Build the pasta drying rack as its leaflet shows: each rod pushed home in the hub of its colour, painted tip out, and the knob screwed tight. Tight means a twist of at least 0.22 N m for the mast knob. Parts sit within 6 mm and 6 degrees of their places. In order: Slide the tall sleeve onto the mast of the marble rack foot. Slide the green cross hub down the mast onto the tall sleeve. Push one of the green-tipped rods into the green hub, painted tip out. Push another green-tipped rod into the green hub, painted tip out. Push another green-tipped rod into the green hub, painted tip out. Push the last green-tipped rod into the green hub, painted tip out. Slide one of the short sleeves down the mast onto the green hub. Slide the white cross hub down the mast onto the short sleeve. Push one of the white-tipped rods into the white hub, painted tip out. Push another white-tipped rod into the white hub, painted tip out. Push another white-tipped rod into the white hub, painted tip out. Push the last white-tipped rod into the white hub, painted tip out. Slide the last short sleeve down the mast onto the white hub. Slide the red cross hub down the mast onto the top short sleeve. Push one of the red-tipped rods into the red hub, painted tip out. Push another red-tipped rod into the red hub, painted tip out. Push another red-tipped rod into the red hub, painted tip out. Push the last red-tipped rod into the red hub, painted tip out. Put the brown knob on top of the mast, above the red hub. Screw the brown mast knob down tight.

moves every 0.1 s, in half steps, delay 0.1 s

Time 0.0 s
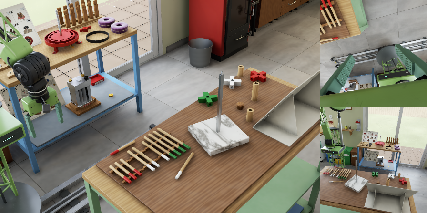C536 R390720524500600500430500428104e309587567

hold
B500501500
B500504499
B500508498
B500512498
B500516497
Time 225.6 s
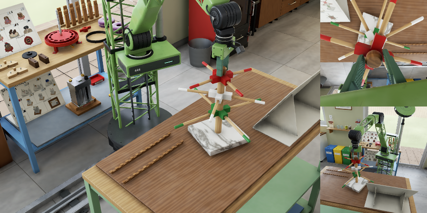C536 R555705586501600500461500408043e504615686

R500500500500418500500
R500502500500418500500
R500500500500418500500
R500498500500420500500
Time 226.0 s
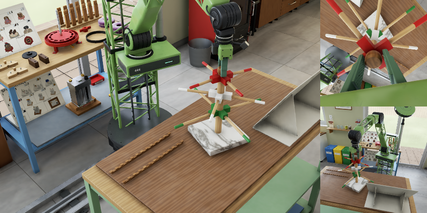C536 R555705586501600500522500402043e504615686

R500500500500420500500
R500500500500418500500
R500498500500418500500
R500500500500418500500
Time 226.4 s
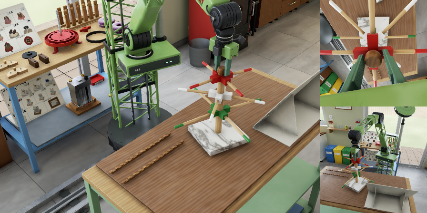C536 R555705586500600501569500427043e504615686

R500500500500420500500
R500500500500420500500
R500500500500418500500
R499500502500422500500
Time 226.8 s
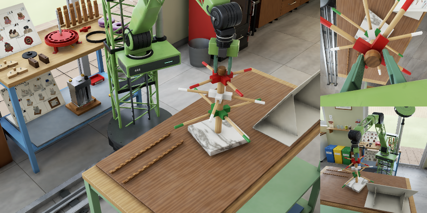C536 R555705586500600501599500488043e505616686

R500500500500434500500
R500500500500452500500
R500500500500476500500
hold
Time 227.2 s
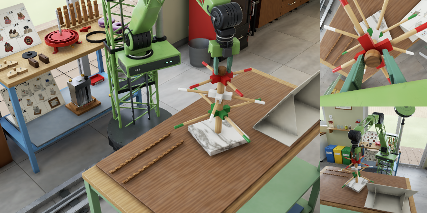C536 R555705586499600501597500524043e505616686

hold
R500500500500516500460
R500500500500534500460
R500500500500556500460
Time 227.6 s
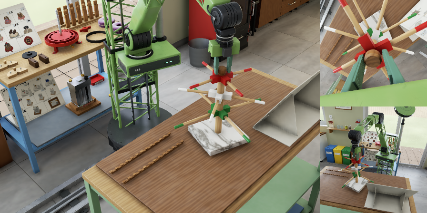C536 R555705586499600501599500517037e505615686

R502500501500574500500
R502500501498582499500
R502500501498582499500
R502500501500582500500
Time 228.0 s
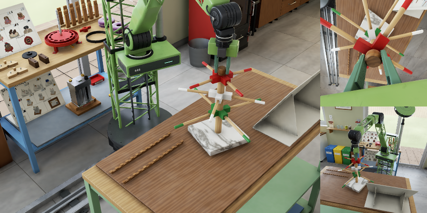C536 R555705586500600500593500463034e504615686

R502498501500582500500
R502498501500582500500
R504500501500582500500
R504498499500582500500
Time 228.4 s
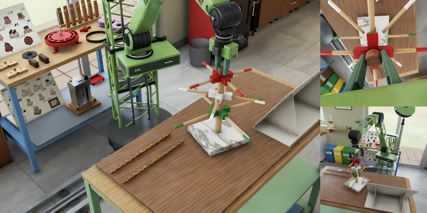C536 R555705586500600500549500413034e504615686

R504498499500584500500
R503498499500584500500
R503498499500582500500
R504498499500582500500
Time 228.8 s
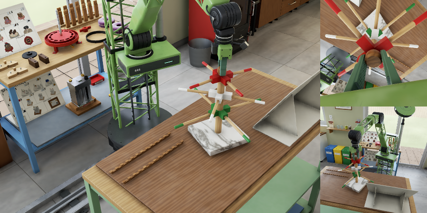C536 R555705586500600500496500400034e504615686

R504500499500582500500
R504500499499582497500
R503498499498582499500
R503498499500584500500
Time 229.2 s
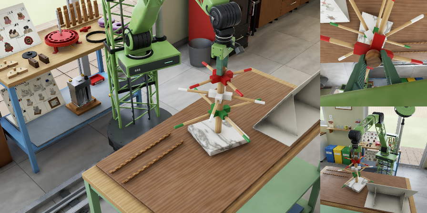C536 R555705586500600500434500425034e504615686

R503500499500584500500
R503500499500582500500
R503500499500582500500
R503500499500582500500
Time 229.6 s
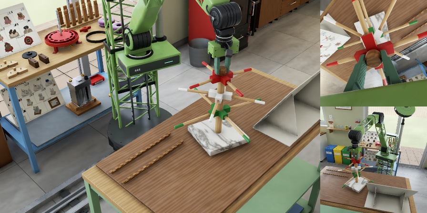C536 R555705586500600500405500470034e504615686

R503500499500582500500
R503500499500582500500
R503500499500582500500
R503500499500582500500
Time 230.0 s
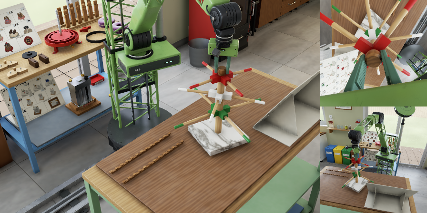C536 R555705586500600500405500531034e504615686

R503500499500584500500
R503500499500584500500
R501500498500582500500
R501500498500582500500
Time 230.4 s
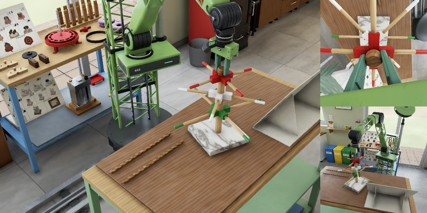C536 R555705586500600500446500584034e504615686

R503500499500582500500
R503500499499582502500
R503500499499582502500
R501500498500582500500
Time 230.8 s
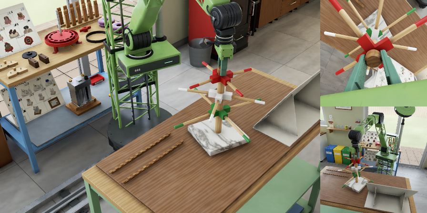C536 R555705586499600500497500600034e504615686

R501500498498584499500
R503500499498584499500
R502500501500578500500
R502500501500566500500
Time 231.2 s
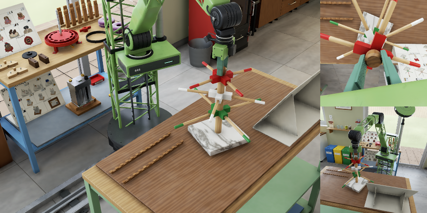C536 R555705586499600500561500579034e504615686

R502500501500548500500
R502500501500524500500
R502500501500508500500
hold
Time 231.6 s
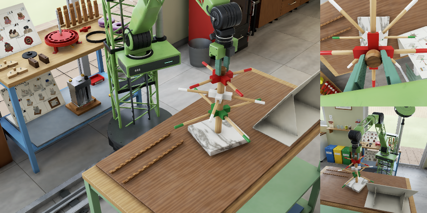C536 R555705586500600501577500564034e504615686

hold
R502500501500484500514
R502500501500466500509
R500500500500444500500
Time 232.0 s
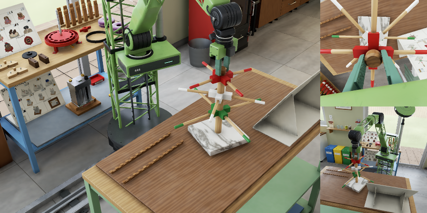C536 R555705586500600501572500569041e504615686

R499500497500426500500
R501500498500418500500
R500500500500418500500
R499498502500418500500
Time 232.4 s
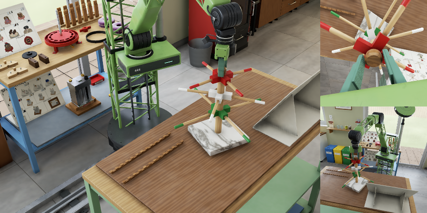C536 R555706586499600500525500597043e505616686

R500498500500418500500
R501500498500418500500
R500502500500416500500
R500500500500416500500
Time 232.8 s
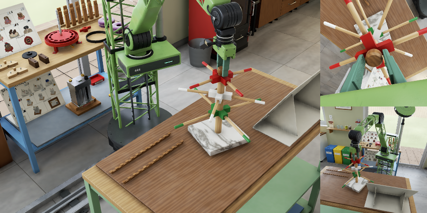C536 R555705586499600500457500590043e504615686

R500500500500418500500
R500502500500418500500
R500500500500418500500
R500500500500418500500
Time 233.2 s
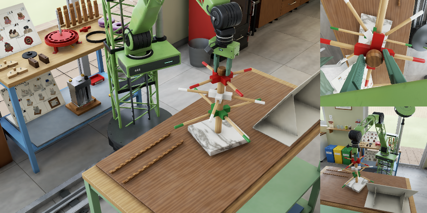C536 R555705586500600499412500548043e504615686

R500500500500418500500
R500500500500418500500
R500500500502418501500
R500500500502418501500
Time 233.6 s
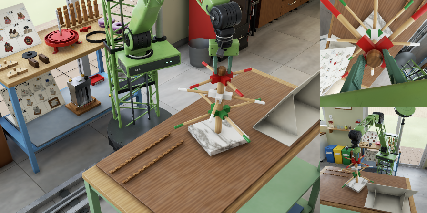C536 R555705586500600499400500495043e504615686

R500500500500418500500
R500500500500418500500
R500500500500418500500
R500500500500418500500
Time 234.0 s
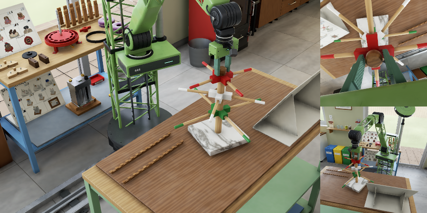C536 R555706586500600500427500432043e504615686

R499498502500418500500
R502500501500416500500
R500502500500416500500
R500500500500418500500
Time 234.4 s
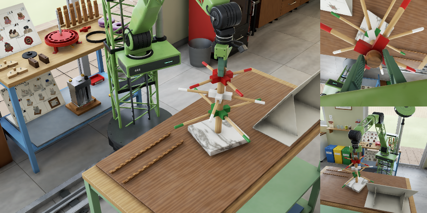C536 R555705586500600500473500404043e504615686

R500500500500428500500
R500500500500442500500
R500500500500464500500
hold
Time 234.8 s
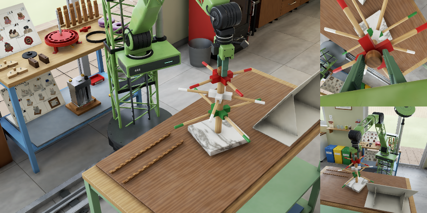C536 R555705586500600500524500403043e504615686

hold
hold
R500500500500516500460
R500500500500534500460
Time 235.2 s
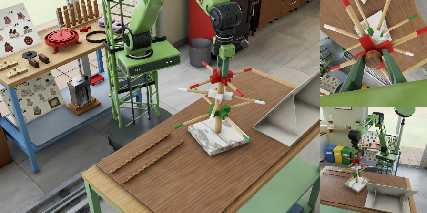C536 R555705586500600500520500402041e504615686

R500500500500556500460
R501500498500574500500
R500498500500580500500
R500498500500582500500
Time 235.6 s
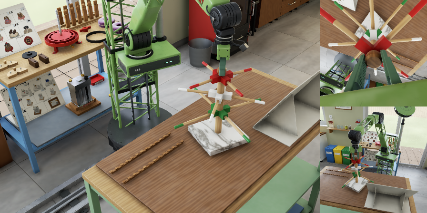C536 R555706586500600500471500404034e504615686

R500498500500582500500
R500498500500582500500
R500498500500582500500
R500498500500582500500
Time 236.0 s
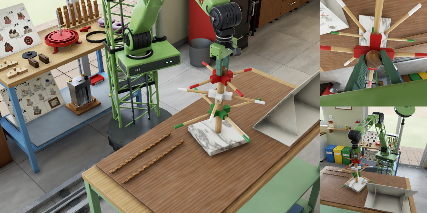C536 R555706586500600500420500439034e504615686

R500498500500582500500
R502498501500582500500
R502498501500582500500
R502498501500582500500
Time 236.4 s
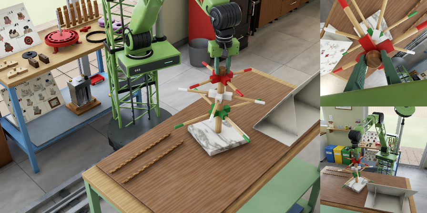C536 R555706586500600500401500489034e504615686

R502498501500582500500
R502498501500582500500
R502498501500582500500
R502498501500582500500
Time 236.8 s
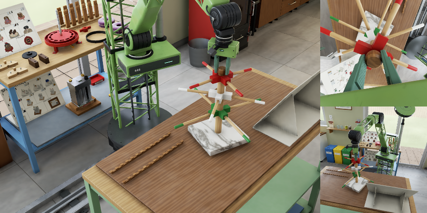C536 R555706586500600500417500555034e504615686

R504498501500582500500
R504498501500582500500
R504498501500576500500
R504498501500568500500
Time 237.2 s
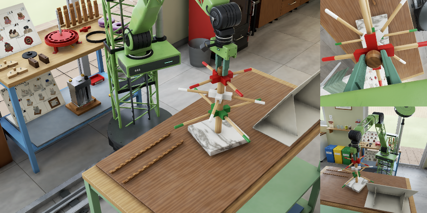C536 R555706586500600500462500593034e504615686

R504498499500560500500
R504498499500554500500
R504498499500548500500
R504498499500540500500
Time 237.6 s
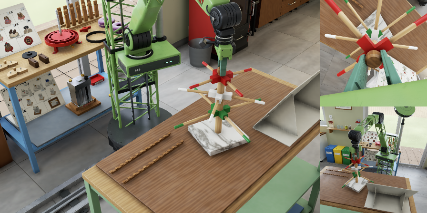C536 R555706586499600500502500600034e504615686

R504498499500524500500
R504498499500510500500
hold
hold
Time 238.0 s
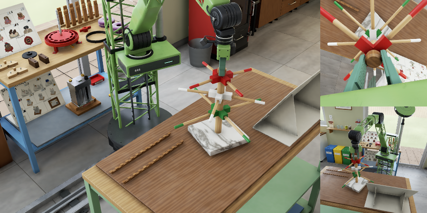C536 R555706586499600500513500599034e504615686

R500500500500500500500
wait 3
R502500501500500500515
R500500500500500500512
hold
R500500500
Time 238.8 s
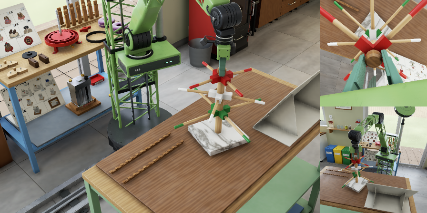C536 R555706586499600500513500599046e504615686

hold
hold
hold
R501488498500500500504
R502472501498500499515
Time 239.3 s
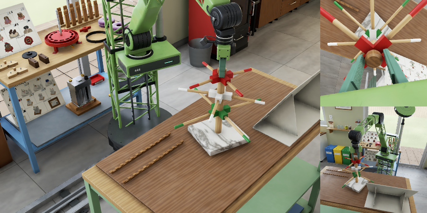C536 R555705586499600500513500599047e504615686

R497450508
R491436522500500500511
R475440549
R462450576500500500507
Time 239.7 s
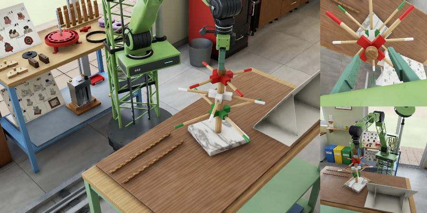C536 R553695589499600500513500599068e503612689

R454458588
R457466585502500501505
R463472572
R471476556
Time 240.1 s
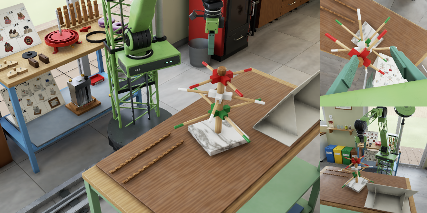C536 R543685609499600500513500599079e493598710

R481484538
R488492523
hold
hold
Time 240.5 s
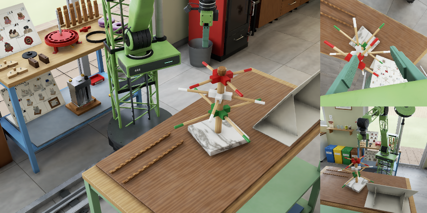C536 R540683615499600500513500599079e490595715

hold
hold
hold
R500500500
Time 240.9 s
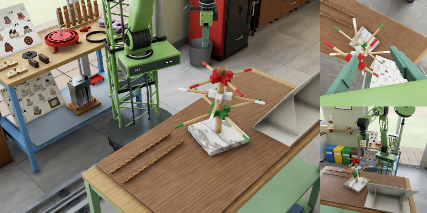C536 R540683615499600500513500599079e490596715

hold
hold
hold
hold
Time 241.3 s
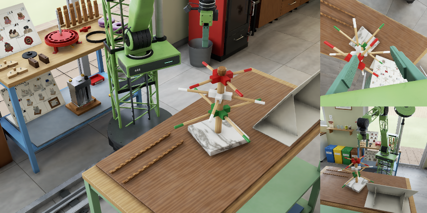C536 R540683615499600500513500599079e490595715

hold
hold
hold
hold
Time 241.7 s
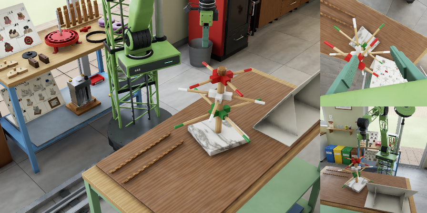C536 R540683615499600500513500599079e490595715

done
